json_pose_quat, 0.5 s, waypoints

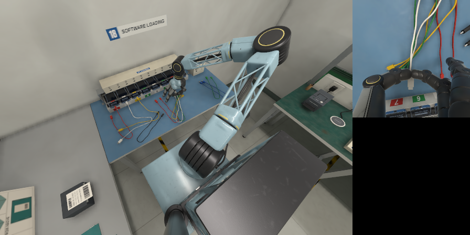R 570 -242 860, 3 7 -100, 24 97 8, 0, tips 0 -11 158, 30 95 176, 0 8 161, -30 98 175. Base. Camera -3 163 1632, 44 -31 -85, -57 -82 0
{"arm": {"position": [0.570, -0.242, 0.860], "rotation": [0.008, 0.121, 0.992, 0.037], "gripper": 0.000, "thumb": [0.000, -0.011, 0.158], "index": [0.030, 0.095, 0.176], "middle": [0.000, 0.008, 0.161], "ring": [-0.030, 0.098, 0.175]}, "base": [0.000, 0.000, 0.000]}

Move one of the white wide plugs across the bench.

{"arm": {"position": [0.521, -0.294, 0.870], "rotation": [0.018, 0.441, 0.897, 0.033], "thumb": [0.000, 0.003, 0.149], "middle": [0.000, -0.014, 0.144], "ring": [-0.030, 0.097, 0.176]}}
